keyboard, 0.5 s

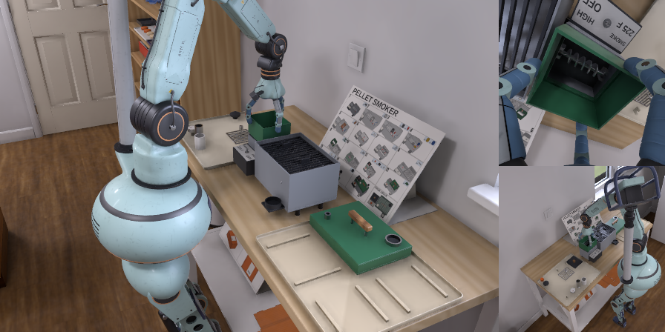R 62 600 1344, 0 100 1, -42 -1 91, 109, tips 0 -60 148, 54 32 147, -56 31 147. Base. Camera 786, 0 50 87, 100 1 0

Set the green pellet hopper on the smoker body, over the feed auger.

> f10 x15 thumb -1 -1 0 index -1 1 0 middle 0 1 0
